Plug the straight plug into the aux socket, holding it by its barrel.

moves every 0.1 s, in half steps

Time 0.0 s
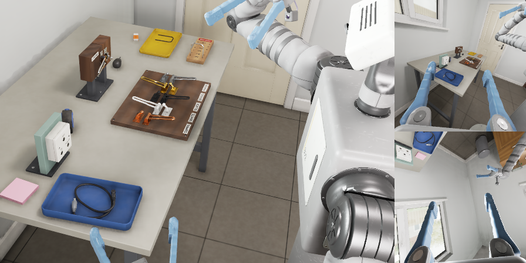C538 R526604478433550444562496422124e546632567 L487660387475507596597501525124e565711321

R500500500500500500460
R492518503509500495460
R482546508525502485460
R469572515539502478500
R462588519548502473500
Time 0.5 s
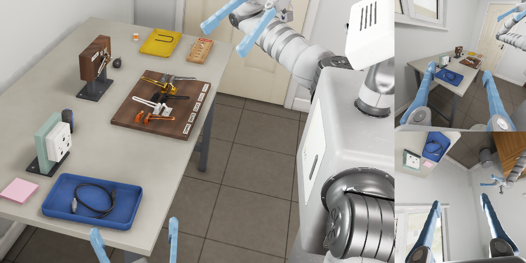C538 R523612479438562453562503422092e548629568 L487660387475507596597501525124e565711321

R456594521552500472460
R450596521553498470460
R441598518554494472460
R429600513552490474476
R417600504548486480500
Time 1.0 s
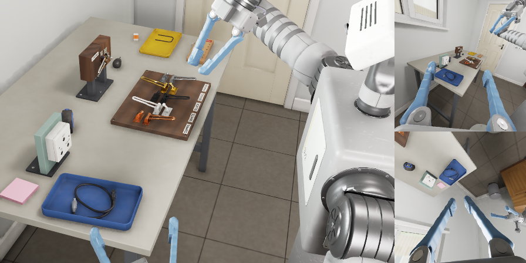C538 R512630482453585477566517427021e547622566 L487660387475507596597501525124e565711321

R405596494542482486500e451494460
R397588482534478493500e446508457
R390582474525476500500e446520457
R387576466518474504500e448528458
R384572461515472508500e450534458
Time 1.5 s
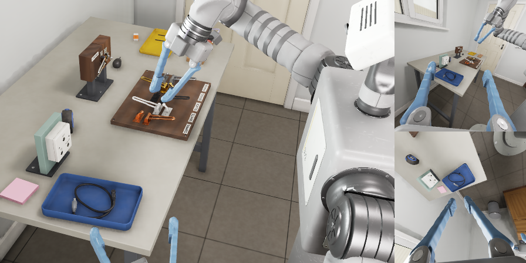C538 R489650478461592492578529445021e536623558 L487660387475507596597501525124e565711321

R382570457514472510500
R382570457512472511500
R382570457512472511500
R382570457512472511500
R384570456512470511500
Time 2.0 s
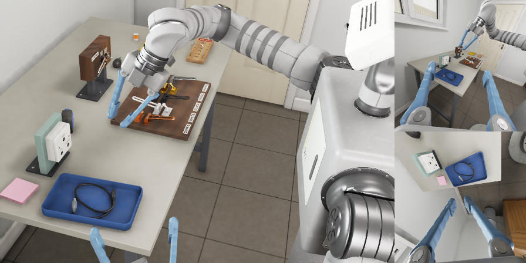C538 R464664470457590493586538465021e526630548 L487660387475507596597501525124e565711321

R384570455512470511500
R387574458511470509500e459546440
R389578459513472506500e459548436
R398590465516472503500
R408600470520472497500
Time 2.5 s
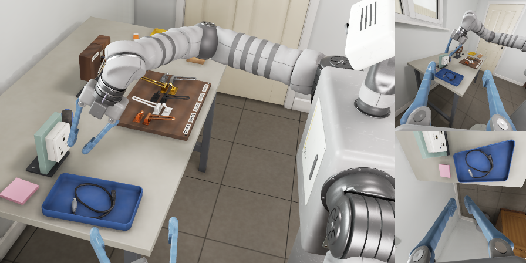C538 R442681462457590493590542487021e518638535 L487660387475507596597501525124e565711321

R423612479524474490500
R441624492529476480500
R463628504535480472500
R482626516539482464500
R504616524539486460500
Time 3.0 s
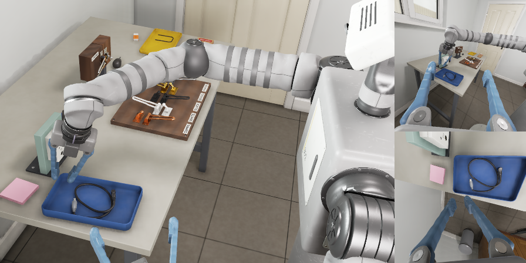C538 R432707462475596510596524510021e510642516 L487660387475507596597501525124e565711321

R516602530537488458500
R522582528530492465500
R520562523523496473500
R513542515516498484500
hold
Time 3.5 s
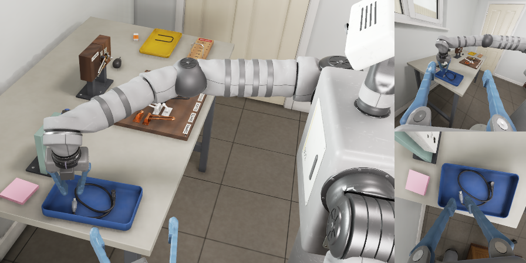C538 R436721467494596526599501517021e508645497 L487660387475507596597501525124e565711321

hold
R500502500
hold
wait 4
R499528498500502500500
R499554496500504500500
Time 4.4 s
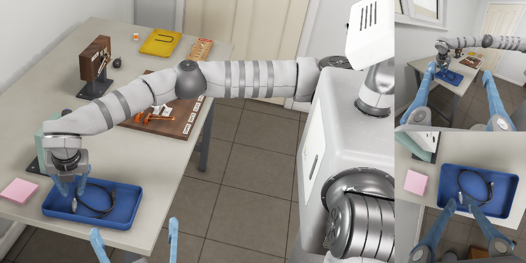C538 R436723467495596528599500517021e508646495 L487660387475507596597501525124e565711321

R499570496
R499568496
R499556498500502500500
R499544498
R500534500
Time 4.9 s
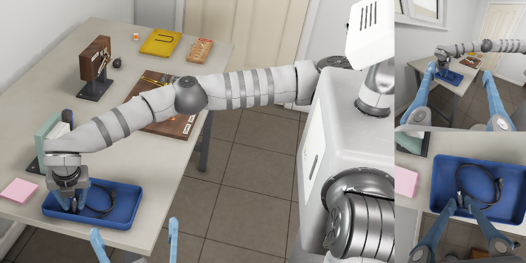C538 R436736467496596528599500515021e509654489 L487660387475507596597501525124e565711321

R500524500
R500516500
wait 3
R500504500
R500506500500500500490
R500506500500500500490
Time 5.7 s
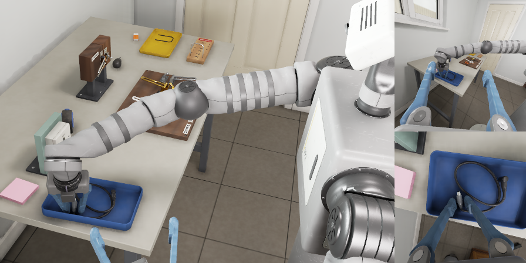C538 R436739466496596528599500515021e509656488 L487660387475507596597501525124e565711321

R500506500500500500490
hold
R501504502500500500487
hold
hold
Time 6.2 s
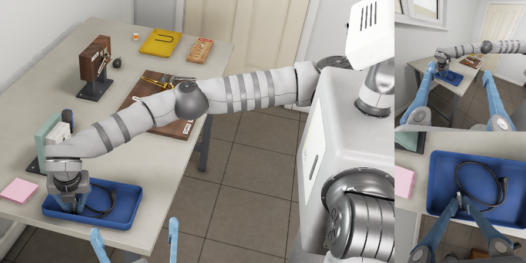C538 R436739466496596528599500515012e509656488 L487660387475507596597501525124e565711321

hold
R501500502
R501476502e498492513
R500448500498498501500
R497430499492492509500
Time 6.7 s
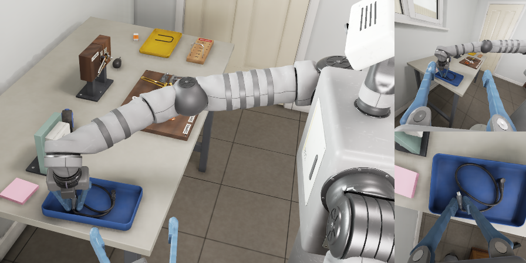C538 R436735466495596527599501516012e509655490 L487660387475507596597501525124e565711321

R497430499486484515500
R497436499482476521500
R497440497479472526500
R496438495478470528500
R496436495478468528500
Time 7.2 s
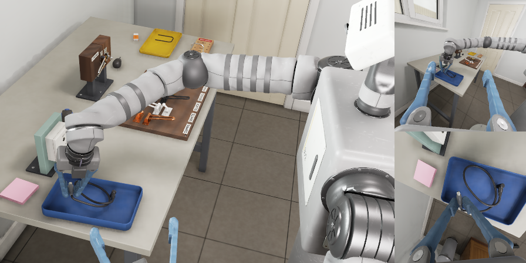C538 R435721466475596512593520531012e510649513 L487660387475507596597501525124e565711321

R497430497480468530500
R497424497485466530500
R497416499491464528500e531488580
R497406503496462525500
R500396519504460520500
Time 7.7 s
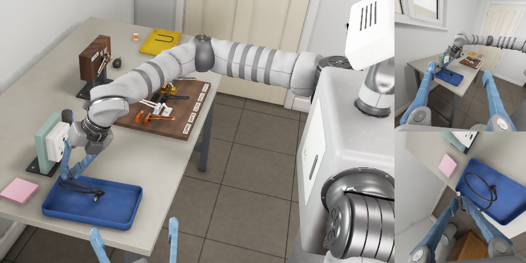C538 R434704466455589495576541551012e517646532 L487660387475507596597501525124e565711321

R502392537513460513500
R507404565522460508500
R509426590527462504500
R511454610530464501500
R513480620532464500500
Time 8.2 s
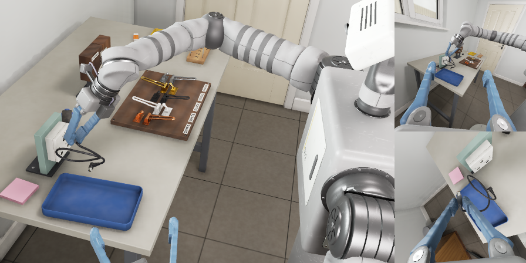C538 R436688482451587496556534576012e523634544 L487660387475507596597501525124e565711321

R512504618532466496500
R508522613532468489500
R503544598532470481500
R499558580529472473500
R497574560525474468500
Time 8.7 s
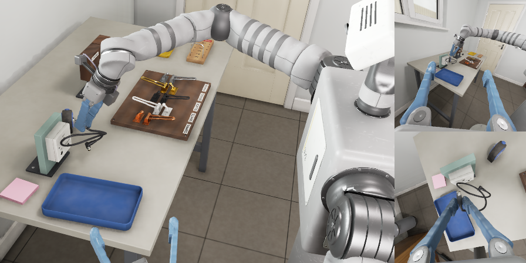C538 R437695503461592506539511592012e529631551 L487660387475507596597501525124e565711321

R493580542520474466500
R492584526515476463500
R490582514511476465500
R489572506508482474500
R491560503506490485500
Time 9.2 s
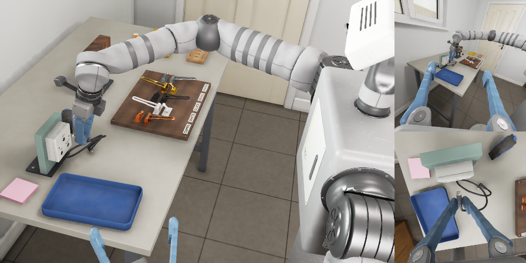C538 R435712508482598510524494597012e520634540 L486660387475507596597501525124e565711321

R494540502
R496520501501498497500
hold
hold
hold
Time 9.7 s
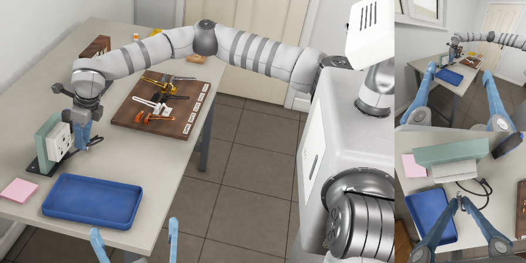C538 R434716508484598511522493597012e519637537 L486660387475507596597501525124e565711321

hold
hold
hold
hold
hold
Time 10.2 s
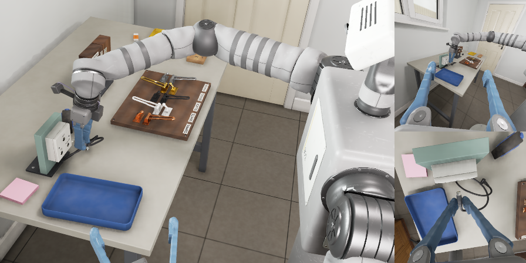C538 R434716508484598511522493597012e519637537 L487660387475507596597501525124e565711321

hold
hold
hold
hold
hold
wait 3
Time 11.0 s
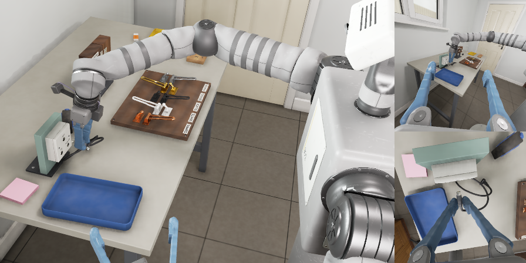C538 R434716508484598511522493597012e519637537 L487660387475507596597501525124e565711321

hold
hold
hold
hold
hold
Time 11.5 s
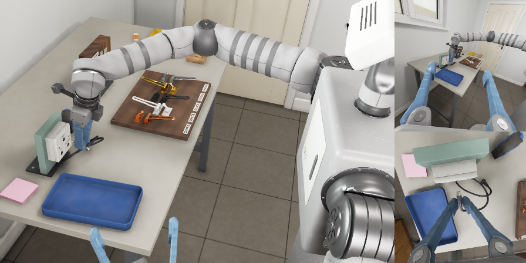C538 R434716508484598511522493597012e519637537 L487660387475507596597501525124e565711321

hold
hold
hold
hold
hold
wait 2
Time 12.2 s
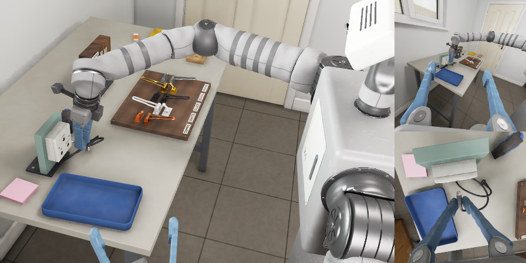C538 R434716508484598511522493597012e519637537 L487660387475507596597501525124e565711321

hold
hold
hold
hold
hold
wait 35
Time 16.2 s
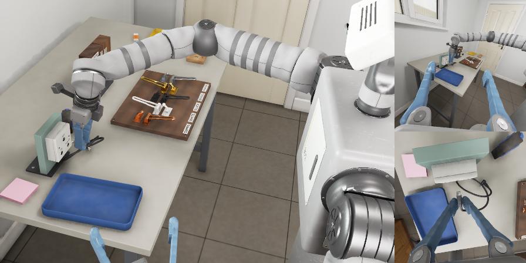C538 R434716508484598511522493597012e519637537 L487660387475507596597501525124e565711321

hold
hold
hold
hold
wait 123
R498498501
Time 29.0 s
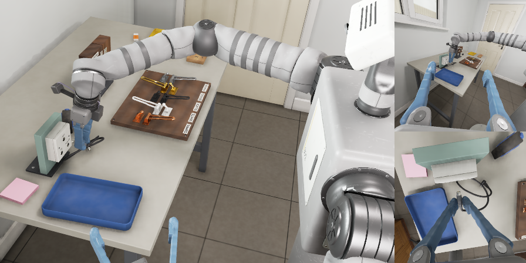C538 R434716508484598511522493597012e519637537 L487660387475507596597501525124e565711321

R494498500
R490496501
R488496502499502498500
R486496503
R486498503
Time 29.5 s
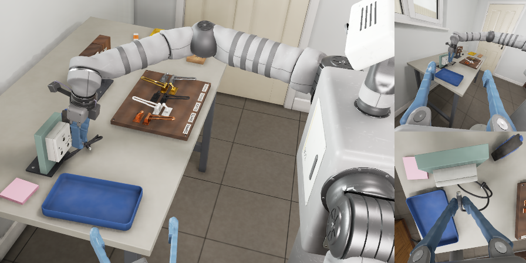C538 R432715508485598510523493597012e518637535 L487660387475507596597501525124e565711321

R486498503501500497500
R486498503
R486496503499500498500
R489498504499502498500
R492500501
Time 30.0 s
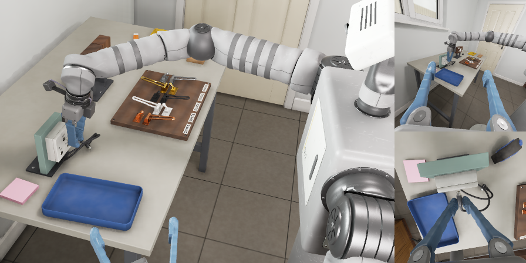C538 R429715509487599510523493597012e516637531 L487660387475507596597501525124e565711321

R494502500
R494502502
hold
R496502501
R496502501
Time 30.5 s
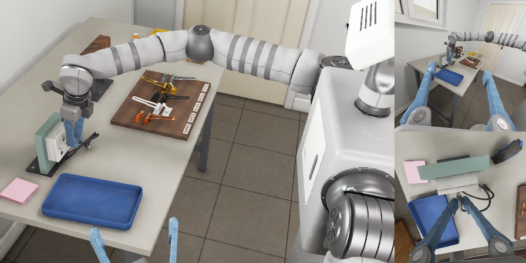C538 R428715509487599510523493597012e515637529 L487660387475507596597501525124e565711321

R496504501
hold
R496502501
R496502501
R496504501
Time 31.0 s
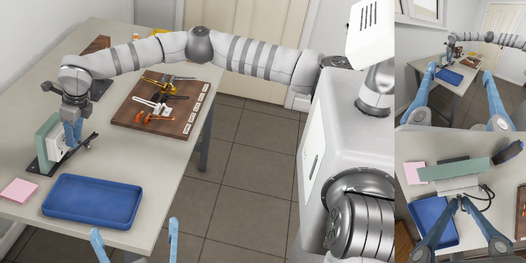C538 R428715509487599510523493597012e515638529 L487660387475507596597501525124e565711321

R500500500
hold
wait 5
R498500501
R496500501
R492500503
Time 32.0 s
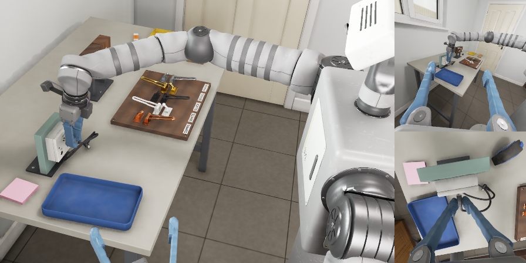C538 R428715509487599510523493597012e515638528 L487660387475507596597501525124e565711321

hold
hold
hold
hold
R491500503
R484500503
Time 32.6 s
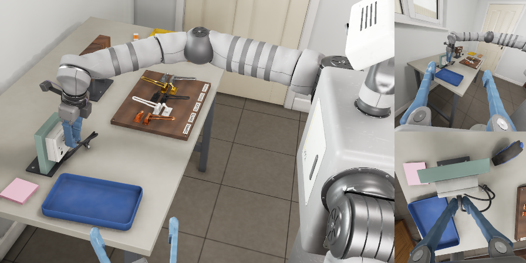C538 R427715509487599510524493597012e514638527 L487660387475507596597501525124e565711321

R480500504
R478500505501498502500
hold
hold
hold
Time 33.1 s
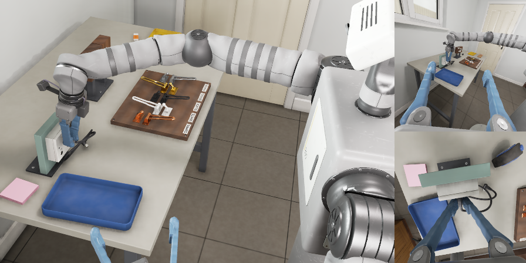C538 R426715510488599510523493597012e513639525 L487660387475507596597501525124e565711321

hold
R494500502
R502500499
R506500498
R508500497
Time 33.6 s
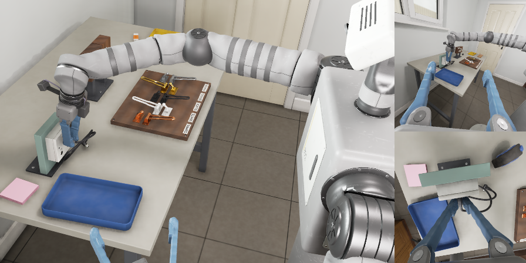C538 R426715510487599510523493597012e514638526 L486660387475507596597501525124e565711321

hold
hold
hold
hold
R504500499
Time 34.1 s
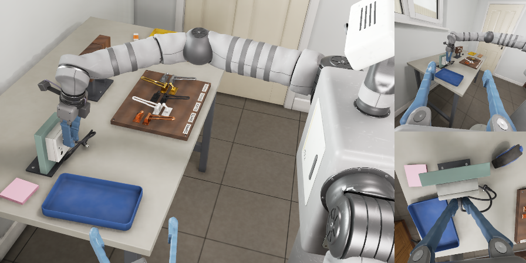C538 R426716510486598510523493597012e514638527 L486660387475507596597501525124e565711321

R500500500499500498528
hold
hold
hold
hold
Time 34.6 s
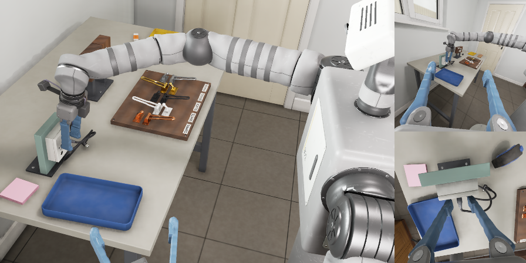C538 R426716510487599510523493597040e514638526 L487660387475507596597501525124e565711321

hold
R499496498
R505476496
R515452493
R532426487
R547414484
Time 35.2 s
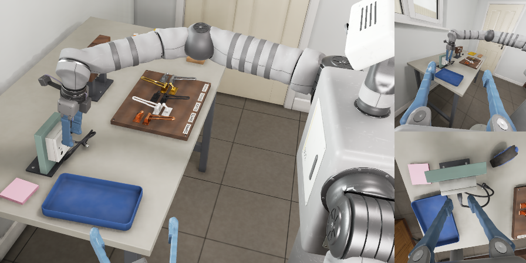C538 R428709509487599510523493597040e515634529 L487660387475507596597501525124e565711321

R561414480
R567422480
R563438481
R552452485
R535472490
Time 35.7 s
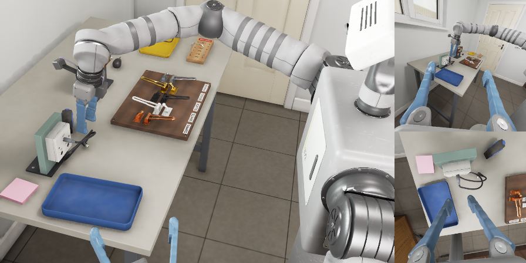C538 R440694505486598510523493597040e521623539 L487660387475507596597501525124e565711321

R518486496
hold
hold
hold
hold
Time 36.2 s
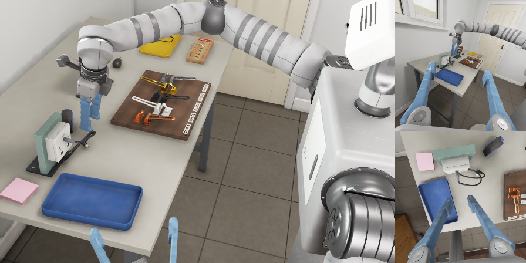C538 R442692504487599510523493597040e522622540 L487660387475507596597501525124e565711321

hold
hold
hold
hold
hold
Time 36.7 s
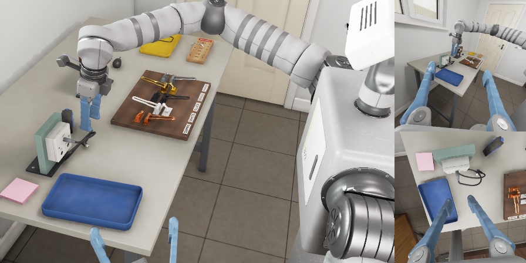C538 R442692504487599510523493597040e522622540 L487660387475507596597501525124e565711321

done
